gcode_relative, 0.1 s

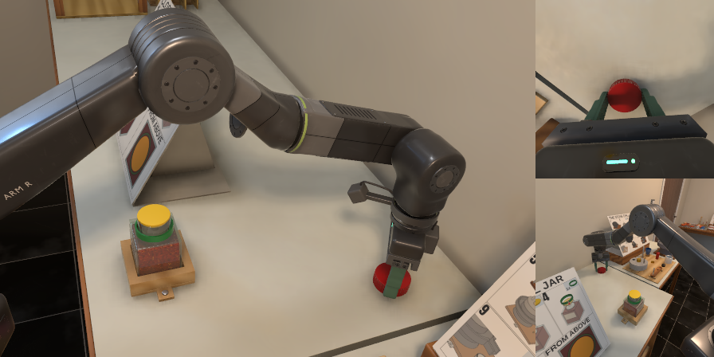R 755 225 18, 0 0 -100, 24 97 0, 58. Base. Camera 517 -365 628, 2 81 -59, 100 3 8

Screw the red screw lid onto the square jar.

G91 G1 X0.1 Y0.1 Z3.4 A0.1 B-0.2 C0.5 S51.9
